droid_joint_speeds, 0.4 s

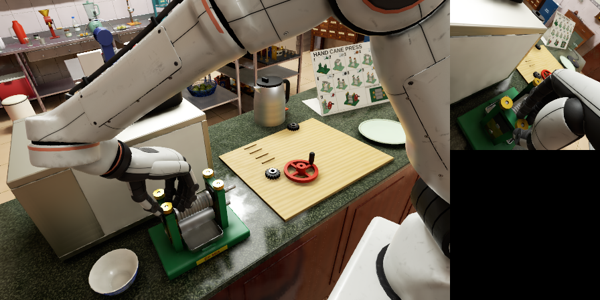R joints -36 25 94 -62 99 100, 551 196 188, -1 -1 -100, 10 -100 1, 17, tips 21 47 176, 30 85 178, 5 86 178, -18 81 173, -39 84 155. Torso joints 507. Base. Camera 124 412 626, 58 -59 -56, -75 -66 -9

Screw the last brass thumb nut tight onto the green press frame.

[0.06, 0.18, -0.28, 0.03, 0.43, 0.16, 0.99, 0.002, 0.021, -0.009, -0.002, -0.015, -0.004, 0.001, -0.008, -0.003, 0.000, -0.003, 0.000, 0.000, -0.004, 0.000, 0.000, 0.000, 0.000, 0.000]
